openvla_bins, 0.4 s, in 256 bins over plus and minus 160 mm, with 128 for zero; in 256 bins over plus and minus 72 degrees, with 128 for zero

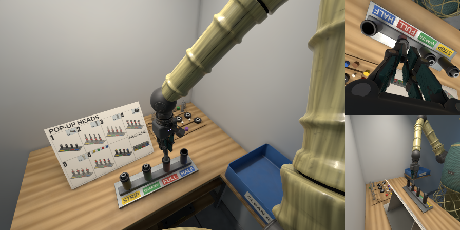R -29 133 635, 0 78 62, -79 38 -48, 13. Base. Camera 712, 0 -78 -63

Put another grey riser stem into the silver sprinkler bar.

129 159 153 128 128 128 14 128 128 128
